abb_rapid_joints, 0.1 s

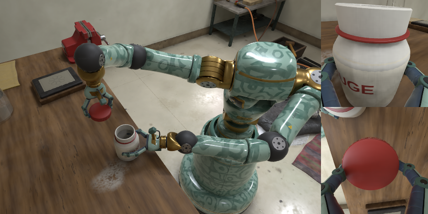R joints 164 78 -122 80 -88 116 -140, 359 -469 126, 6 -6 -100, 75 -66 8, 53, tips 0 -36 96, 0 28 97. L joints 85 -23 -81 63 -135 10 -68, 389 -381 46, 17 -98 -6, -98 -17 0, 63, tips 0 33 96, 0 -40 96. Torso joints 153. Camera 738 -198 568, -69 -16 -70, -23 97 0
T_ROB_R: MoveAbsJ [164.0,78.2,-122.1,80.0,-87.8,115.6,-140.3], vmax, fine, tool0;
T_ROB_R: g_MoveTo 52.7;
T_ROB_R: Set_thumb [0.0,-35.9,96.0];
T_ROB_R: Set_index [0.0,27.7,96.9];
T_ROB_L: MoveAbsJ [84.8,-23.2,-81.4,63.2,-135.1,10.3,-67.7], vmax, fine, tool0;
T_ROB_L: g_MoveTo 62.6;
T_ROB_L: Set_thumb [0.0,33.5,96.0];
T_ROB_L: Set_index [0.0,-40.0,96.3];
Set_torso [152.8];

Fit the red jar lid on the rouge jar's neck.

T_ROB_R: MoveAbsJ [158.1,74.8,-116.9,83.9,-82.1,115.2,-149.9], vmax, fine, tool0;
T_ROB_R: g_MoveTo 38.0;
T_ROB_R: Set_thumb [0.0,10.3,75.2];
T_ROB_R: Set_index [0.0,-22.9,49.9];
T_ROB_L: MoveAbsJ [84.8,-23.2,-81.4,63.2,-135.1,10.5,-67.7], vmax, fine, tool0;
T_ROB_L: g_MoveTo 47.8;
T_ROB_L: Set_thumb [0.0,-7.4,80.0];
T_ROB_L: Set_index [0.0,22.1,55.3];
